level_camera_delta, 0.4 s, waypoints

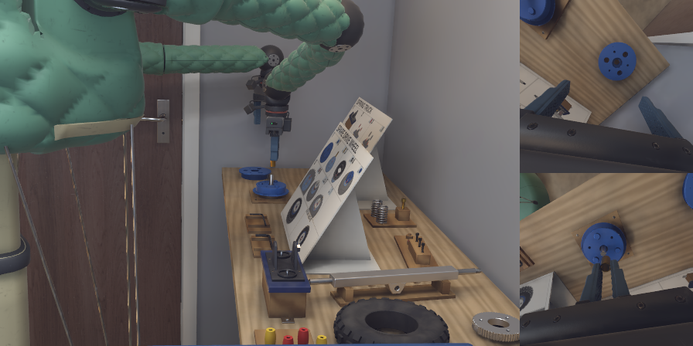R 59 462 2021, -1 100 1, 12 -1 99, 15. L 39 409 2252, 0 100 0, -56 0 83, 110. Base. Camera 591, 1 25 97, 100 -3 0

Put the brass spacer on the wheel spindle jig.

R499507501500500500485 L501499500 B500500500
